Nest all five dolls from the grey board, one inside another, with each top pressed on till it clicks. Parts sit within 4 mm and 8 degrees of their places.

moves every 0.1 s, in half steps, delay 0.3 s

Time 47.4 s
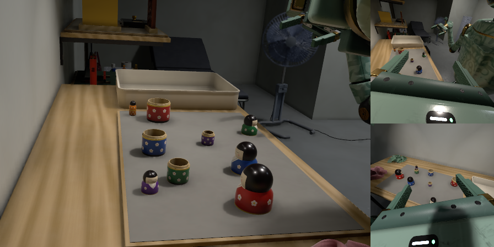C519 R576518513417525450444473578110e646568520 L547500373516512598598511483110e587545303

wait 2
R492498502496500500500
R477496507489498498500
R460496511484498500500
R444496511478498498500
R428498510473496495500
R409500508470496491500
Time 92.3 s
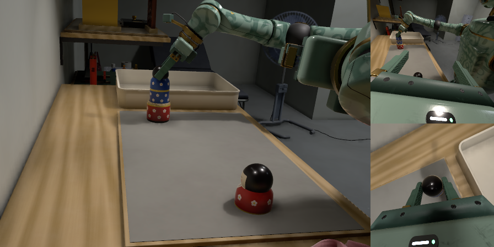C519 R482559519442581500500499600047e585522535 L547515373516512598598510483110e589556298

R501520498500500500524
R501508498
R502502501
hold
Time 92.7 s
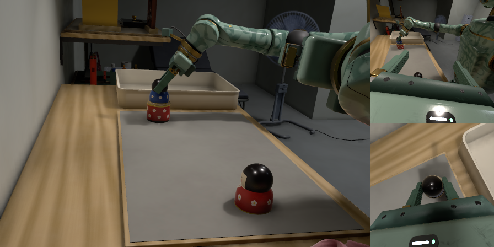C519 R482568519442581500500500600047e585527535 L547515373516512598598510483110e589556298

hold
hold
R501470498
R504442493500498500500
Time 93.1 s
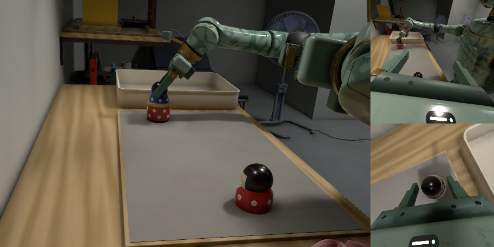C519 R483569519442581500500500600071e585527535 L547515373516512598598510483110e589556298

R520434463500488500500
R535448430500476500503
R543470409500472500500
R547490400500470500500
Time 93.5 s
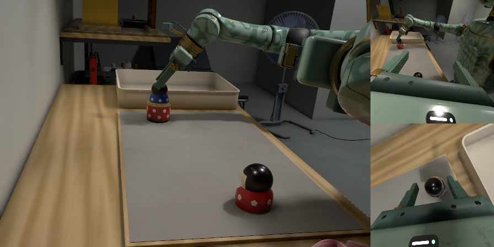C519 R483562518442581499498500600071e585525536 L547515373516512598598510483110e589556298

R550502395500470500500
R550508395500470500500
R551512393500468500500
R551514393499468497504
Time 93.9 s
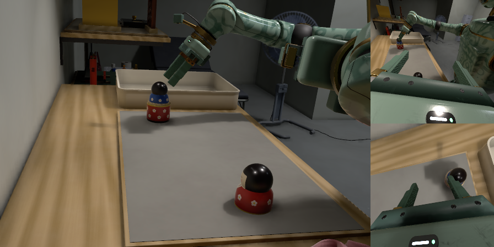C519 R492556498443581487478499597074e587522538 L547515373516512598598510483110e589556298

R551514393499470497500
R550514395500470500500
R551516393500470500500
R550516395500470500500
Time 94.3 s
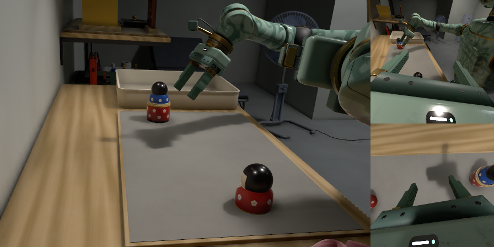C519 R503558476447581475457500590078e586524537 L547515373516512598598510483110e589556298

R551516397500470500500
R552514396500470500504
R552514396498470499500
R551514397498470499500
